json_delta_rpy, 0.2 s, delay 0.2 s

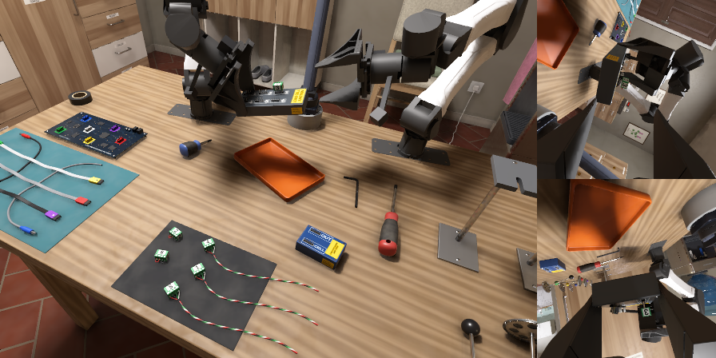R 213 -111 146, -7 83 -55, -100 -3 9, 70. L 204 49 213, -8 -97 -23, 16 -24 96, 75. Camera 813 81 481, -73 -16 -67, -25 97 5

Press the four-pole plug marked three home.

{"right": {"grip": 0.79}, "left": {"position": {"x": -2.1, "y": -0.6, "z": -5.5}, "rotation": {"roll": 0.1, "pitch": -0.5, "yaw": 0.7}}}
